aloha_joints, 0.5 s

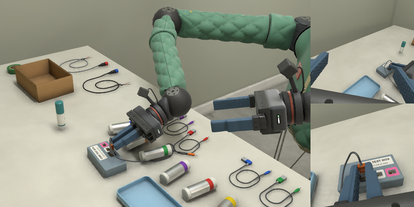R joints 94 7 -99 105 -160 63 90, 750 338 60, 78 52 -35, 55 -83 1, 12. L joints 60 125 -50 141 53 -16 -130, 518 533 276, 97 -12 -22, -16 -97 -18, 110. Torso joints 485. Camera 632 1162 651, 2 -87 -49, -100 -3 2
[1.041, 2.186, -0.870, 2.465, 0.919, -0.284, -2.261, 1.00, 1.642, 0.114, -1.727, 1.825, -2.793, 1.094, 1.564, 0.11, 0.485]

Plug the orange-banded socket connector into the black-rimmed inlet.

[1.041, 2.186, -0.870, 2.465, 0.919, -0.284, -2.261, 1.00, 1.630, 0.113, -1.731, 1.824, -2.807, 1.095, 1.567, 0.00, 0.485]
